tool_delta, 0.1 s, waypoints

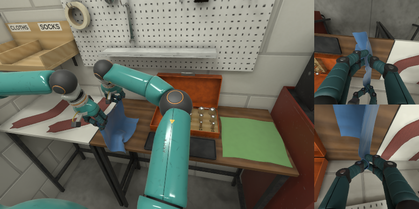R -228 442 644, -9 87 48, -100 -10 -1, 0, tips 0 -3 146, 12 4 147, -12 3 146. L -258 439 461, 12 97 21, -97 7 22, 0, tips 0 4 146, 12 -3 147, -12 -4 148. Base. Camera 596, -4 61 79, 100 7 0

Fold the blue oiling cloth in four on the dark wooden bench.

R510513524500500499501t500520489i500483491m500485493 L506518522500500500501t500479488i500516492m500519490 B500500500
